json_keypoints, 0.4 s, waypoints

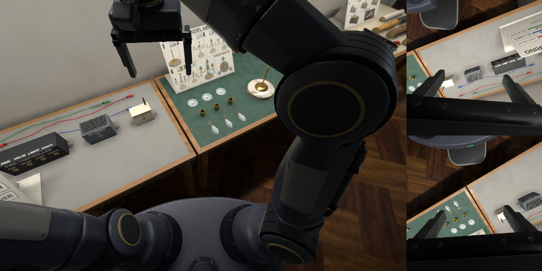R 371 67 1322, 0 0 -100, 0 100 0, 110. L 328 466 1336, 0 0 -100, 0 100 0, 110. Base. Head -4 58. Camera 40 -4 1572, 53 -4 -85, -7 -100 0
{"right": {"points": [371.5, 67.0, 1441.6, 371.3, 1.9, 1321.7, 371.3, 131.9, 1321.5]}, "left": {"points": [328.3, 466.3, 1456.0, 328.0, 531.1, 1335.9, 328.0, 401.1, 1336.1]}, "base": [0.0, 0.0, 0.000], "head": [-0.068, 1.014]}

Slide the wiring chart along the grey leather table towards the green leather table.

{"right": {"points": [371.3, 65.9, 1441.9, 371.2, 0.8, 1322.0, 371.2, 130.8, 1321.9]}, "left": {"points": [328.0, 465.2, 1456.7, 327.9, 530.1, 1336.7, 327.9, 400.1, 1336.8]}, "base": [8.5, 40.7, 0.037], "head": [-0.066, 1.012]}
